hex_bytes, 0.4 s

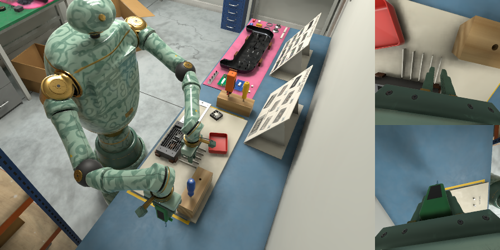R -74 866 377, -1 100 1, -88 -1 47, 42. L 25 988 668, 1 100 0, -46 0 -89, 16. Base. Camera 1057, 0 75 66, 100 -1 0

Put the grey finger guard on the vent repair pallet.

800800800800800800B694935DC78480080080099C800800800
